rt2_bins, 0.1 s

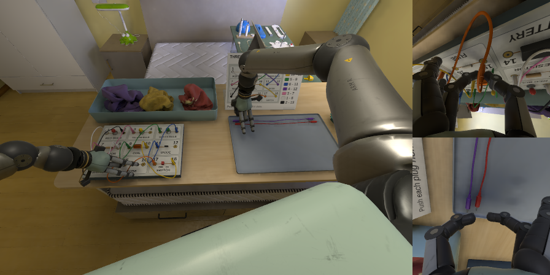R 611 -368 62, -4 1 -100, -100 1 4, 18, tips 0 -19 129, 23 102 129, 0 17 130, -23 102 130. L 539 223 73, 29 -40 -87, 75 66 -5, 5, tips 0 14 145, 23 -78 145, 0 -9 147, -23 -77 145. Base. Head -19 54. Camera 124 -23 685, 55 -19 -81, -32 -95 0

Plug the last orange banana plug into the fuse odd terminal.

0 128 128 128 128 128 128 217 128 128 128 128 128 128 128 128 128 128 128 128 128 128 127 128 128 128 255 128 126 127 128 128 128 128 131 126 128 128 128 128 128 128 128 128
